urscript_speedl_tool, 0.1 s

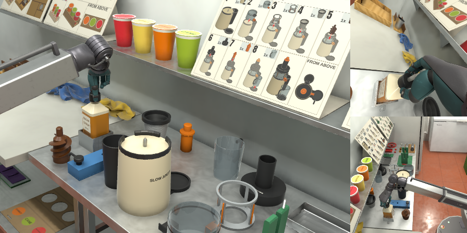R -254 519 1289, 0 100 3, -21 -2 98, 36, tips 15 22 122, 24 73 123, 6 73 123, -9 31 78, -18 32 70. Base. Camera 711, 2 41 91, 100 -6 0

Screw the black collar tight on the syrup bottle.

speedl(in_tool([0.000, 0.000, 0.000, 0.00, -0.03, 1.28]), a=5)
rq_move(208)
set_thumb([0.017, 0.125, -0.076])
set_index([-0.004, -0.072, -0.025])
set_middle([-0.005, -0.066, -0.036])
set_ring([0.000, 0.000, 0.000])
set_little([0.006, -0.005, -0.012])
set_base([0.000, 0.000, 0.00])
